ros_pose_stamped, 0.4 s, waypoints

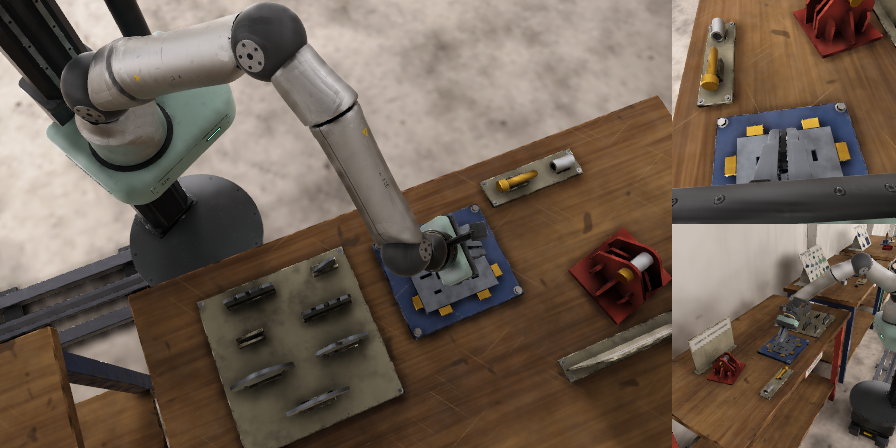R 702 235 72, 37 61 -70, 85 -52 0, 5. Camera 693 -165 1045, -21 27 -94, 77 63 0
pose: {position: {x: 0.7018, y: 0.2350, z: 0.0723}, orientation: {x: -0.804, y: -0.452, z: -0.337, w: 0.187}}
gripper: {position: 0.0055}

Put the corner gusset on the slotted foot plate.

pose: {position: {x: 0.7047, y: 0.2396, z: 0.0564}, orientation: {x: -0.793, y: -0.471, z: -0.332, w: 0.198}}
gripper: {position: 0.0000}
